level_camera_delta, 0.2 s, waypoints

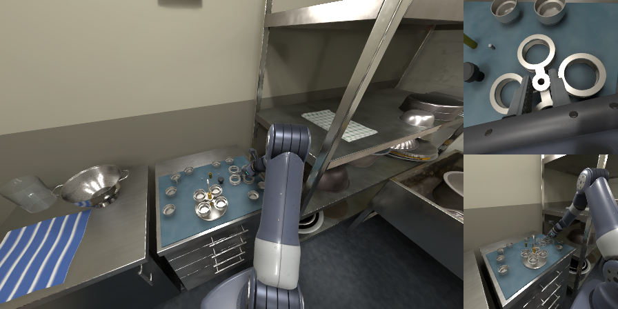R 57 625 651, -54 71 46, 65 0 76, 25. Base. Camera 671, 0 61 79, 100 0 0

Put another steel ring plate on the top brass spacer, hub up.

R500494500500500500490 B500500500
